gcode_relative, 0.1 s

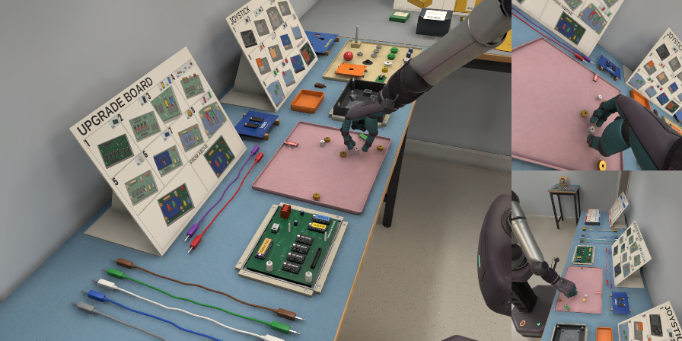R 459 -200 33, 0 0 -100, 99 -17 0, 20, tips 15 29 125, 24 64 125, 7 64 126, -10 40 66, -21 39 60. Base. Camera 276 859 693, 33 -75 -57, -92 -39 -3

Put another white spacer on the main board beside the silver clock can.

G91 G1 X0.1 Y-0.1 Z-2.4 A0.0 B0.0 C0.0 S19.6
